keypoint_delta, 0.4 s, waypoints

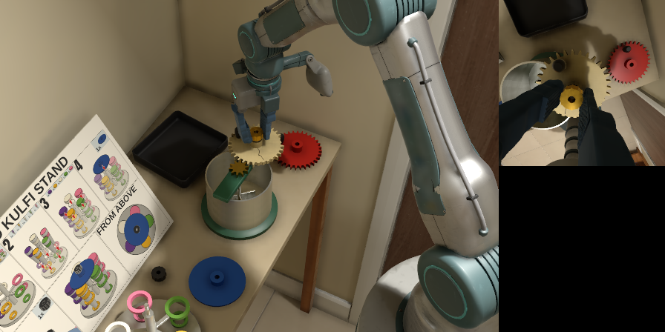R 29 1058 990, 0 100 0, 93 0 37, 26. Camera 1234, 0 76 65, 100 0 0

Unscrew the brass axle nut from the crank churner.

R499500499486501496514501507
